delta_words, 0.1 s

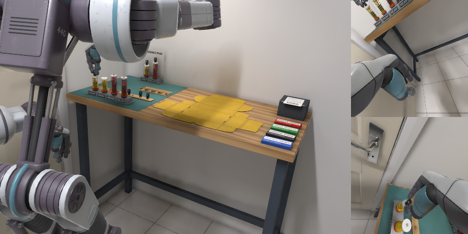R -377 355 1479, 2 100 0, -63 1 77, 10, tips 21 36 153, 23 79 155, 9 54 93. L -442 645 1131, 0 100 0, -19 0 -98, 20, tips 22 -38 153, 30 -78 154, 6 -78 154. Base. Camera 1333, 2 36 93, 100 -6 0

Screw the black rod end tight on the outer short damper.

R up 1 away 1 ccw 16 tipleft 1 open 1t500500500i499501500m500500500 L right 0 open 1t500500500i500499500m500500500 B500500500
